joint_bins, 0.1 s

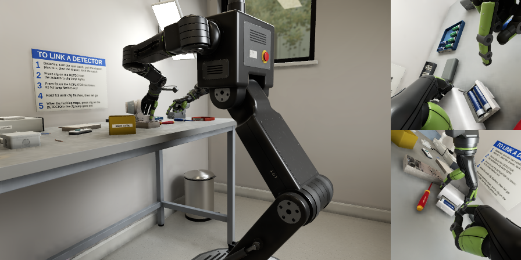R joints 57 53 -65 77 117 -48 -61, 558 -229 884, 14 26 -96, 45 84 30, 0, tips 33 78 94, 29 110 121, 6 40 64, -10 37 59, -22 37 54. L joints 83 2 -101 66 52 -58 46, 603 -65 886, 11 20 -97, -88 48 0, 75, tips 15 -4 125, 21 -94 126, 4 -94 125, -13 -94 122, -28 -102 104. Torso joints 426. Base. Camera -536 892 988, 64 -76 -12, -76 -65 -1

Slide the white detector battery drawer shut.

128 128 128 128 128 128 128 0 128 128 128 128 128 128 128 128 128 128 128 128 128 128 128 128 128 128 128 128 128 128 161 128 128 128 128 128 128 128 128 128 128 128 128 128 128 128 128 128 128 128
